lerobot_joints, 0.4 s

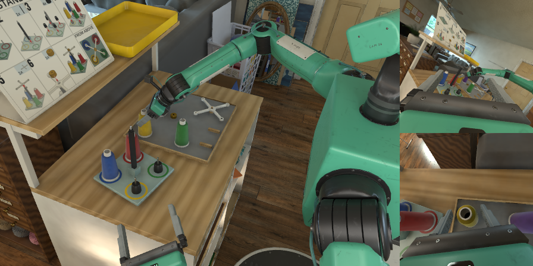R joints 94 40 -114 91 -123 39 58, 757 -208 87, 62 16 -77, 25 -97 0, 68. L joints -27 55 18 128 -25 29 -71, 464 304 249, 62 -76 20, -77 -53 36, 110. Torso joints 593. Base. Camera 243 677 865, 23 -73 -64, -93 -35 7
{"right_j1.pos": 93.7, "right_j2.pos": 39.9, "right_j3.pos": -114.1, "right_j4.pos": 91.0, "right_j5.pos": -123.3, "right_j6.pos": 39.3, "right_j7.pos": 57.8, "right_grip.pos": 61, "left_j1.pos": -27.1, "left_j2.pos": 54.6, "left_j3.pos": 18.2, "left_j4.pos": 128.0, "left_j5.pos": -25.0, "left_j6.pos": 29.0, "left_j7.pos": -70.8, "left_grip.pos": 100, "t1.pos": 592.9, "forward.pos": 0.0, "left.pos": 0.0, "turn_left.pos": 0.0}

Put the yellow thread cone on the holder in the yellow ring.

{"right_j1.pos": 93.7, "right_j2.pos": 39.9, "right_j3.pos": -114.1, "right_j4.pos": 90.8, "right_j5.pos": -123.1, "right_j6.pos": 39.3, "right_j7.pos": 57.6, "right_grip.pos": 37, "left_j1.pos": -27.0, "left_j2.pos": 54.6, "left_j3.pos": 18.2, "left_j4.pos": 128.0, "left_j5.pos": -25.0, "left_j6.pos": 29.0, "left_j7.pos": -70.8, "left_grip.pos": 100, "t1.pos": 592.9, "forward.pos": 0.1, "left.pos": 0.1, "turn_left.pos": 0.0}
